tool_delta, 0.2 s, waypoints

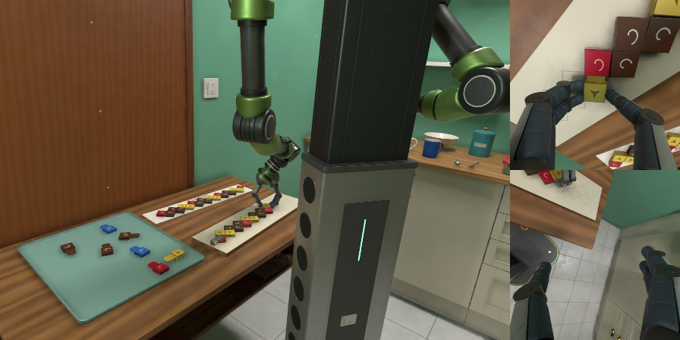R 333 326 1127, -17 83 53, 26 -48 84, 126, tips 0 -75 146, 12 74 147, -12 74 147. L 69 537 1212, 0 100 2, -99 0 -13, 28, tips 0 23 145, 12 -23 146, -12 -22 146. Base. Camera 570, 1 31 95, 100 -5 0

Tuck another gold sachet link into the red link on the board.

R500500500500500500500i500500500m500500500 L509500500500500500485t500495499i500503499m500504499 B500500500
